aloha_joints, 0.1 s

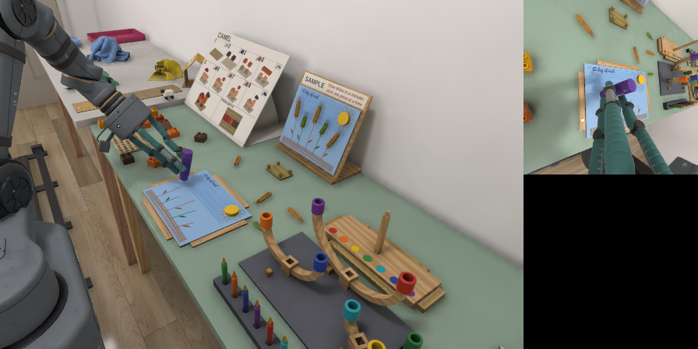R joints -86 35 28 114 -72 63 23, 437 292 804, 51 -42 -75, 57 -48 66, 28. Torso joints 571. Base. Camera 179 -456 1276, 47 69 -55, 83 -56 1
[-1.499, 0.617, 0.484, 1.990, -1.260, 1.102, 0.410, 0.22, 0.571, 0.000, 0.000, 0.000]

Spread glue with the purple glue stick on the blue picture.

[-1.499, 0.617, 0.517, 1.991, -1.273, 1.080, 0.451, 0.17, 0.571, 0.000, 0.000, 0.000]
